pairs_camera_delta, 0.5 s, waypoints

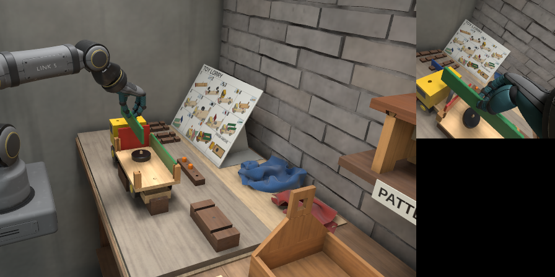R -212 -69 952, -16 78 60, 85 -20 49, 2, tips 12 31 105, 20 46 105, 5 45 106. Camera 576, 6 -91 -41

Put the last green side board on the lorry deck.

position x=-4 y=+56 z=-47 rotation rx=+0.2 ry=+0.0 rz=+0.2 grip=-2 thumb thumb_x=+0 thumb_y=+10 thumb_z=-3 index index_x=-1 index_y=-4 index_z=-1 middle middle_x=+0 middle_y=-5 middle_z=-3
